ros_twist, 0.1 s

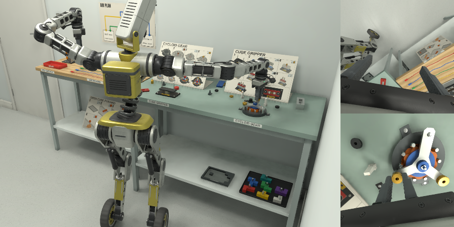R 303 -705 70, 0 0 -100, -89 46 0, 24. L 285 425 317, 0 0 -100, 91 41 0, 110. Base. Camera -1472 -601 778, 88 22 -43, 24 -97 0

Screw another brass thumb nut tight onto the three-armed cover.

right_twist: {linear: {x: 0.000, y: 0.000, z: 0.000}, angular: {x: 0.01, y: -0.01, z: -2.12}}
right_gripper: {position: 0.000}
left_twist: {linear: {x: 0.000, y: 0.000, z: 0.000}, angular: {x: 0.00, y: 0.00, z: 0.00}}
left_gripper: {position: 0.110}
cmd_vel: {linear: {x: 0.000, y: 0.000}, angular: {z: 0.00}}
